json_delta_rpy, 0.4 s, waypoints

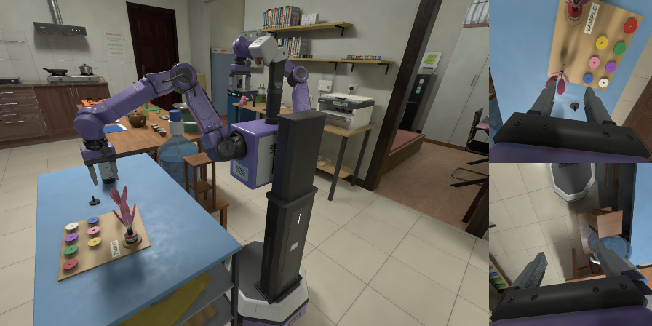R 414 -92 457, 0 0 -100, 0 100 0, 94. L 235 637 194, 0 -1 -100, -1 100 -1, 54. Base. Camera -617 675 604, 71 -56 -42, -61 -79 4

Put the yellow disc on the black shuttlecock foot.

{"right": {"position": {"x": -0.1, "y": -0.2, "z": -0.1}}, "left": {"position": {"x": -100.6, "y": 79.9, "z": -108.1}, "rotation": {"roll": 0.4, "pitch": 0.0, "yaw": 0.5}}, "base": {"forward": -0.1, "left": 0.0, "turn_left": 0.0}}
